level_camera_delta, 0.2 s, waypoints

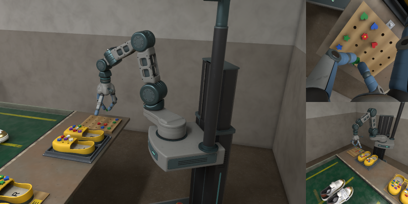R -263 631 1462, 0 100 0, -95 0 32, 10, tips 0 -15 157, 121 0 141, 0 15 157, -120 0 142. Base. Camera 722, 1 37 93, 100 -2 0

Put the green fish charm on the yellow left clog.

R471497441501496499497t500501499i500500500m500498499r500500499 B500500500
